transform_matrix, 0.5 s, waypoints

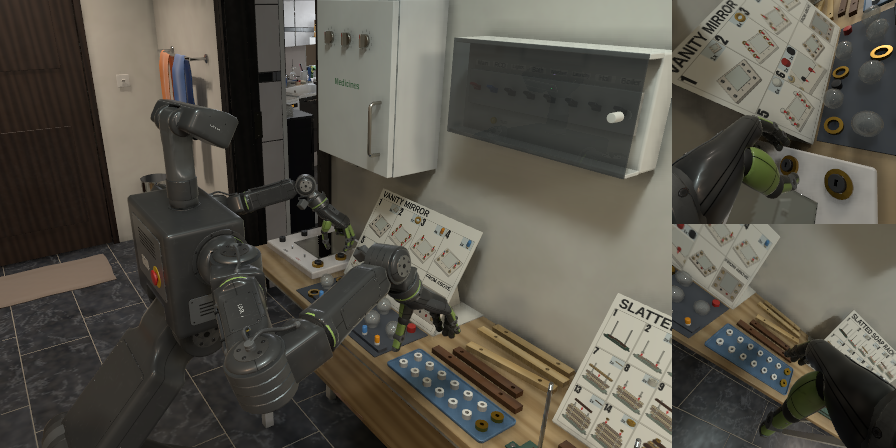R 322 -442 207, -1 0 -100, 100 -1 -1, 96, tips 15 -12 123, 21 106 124, 4 106 125, -13 107 122, -28 104 102. L 573 227 82, 0 1 -100, -68 73 0, 42, tips 15 -19 124, 23 -76 126, 6 -75 125, -10 -40 66, -21 -39 58. Base. Camera -329 -1118 831, 51 77 -38, 83 -56 0
right matrix: 0.008 1.000 -0.012 0.322 1.000 -0.008 0.005 -0.442 0.004 -0.012 -1.000 0.207; gripper: 0.096; thumb: 0.015 -0.012 0.123; index: 0.021 0.106 0.124; middle: 0.004 0.106 0.125; ring: -0.013 0.107 0.122; little: -0.028 0.104 0.102
left matrix: -0.733 -0.680 0.004 0.573 -0.680 0.733 0.007 0.227 -0.008 0.002 -1.000 0.082; gripper: 0.042; thumb: 0.015 -0.019 0.124; index: 0.023 -0.076 0.126; middle: 0.006 -0.075 0.125; ring: -0.010 -0.040 0.066; little: -0.021 -0.039 0.058
base: 0.000 0.000 0.000

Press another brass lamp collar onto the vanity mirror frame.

right matrix: 0.008 1.000 -0.010 0.321 1.000 -0.008 0.004 -0.442 0.004 -0.010 -1.000 0.207
left matrix: -0.590 -0.807 0.000 0.470 -0.807 0.590 -0.002 0.157 0.002 -0.001 -1.000 0.083; index: 0.023 -0.075 0.126; little: -0.022 -0.040 0.059
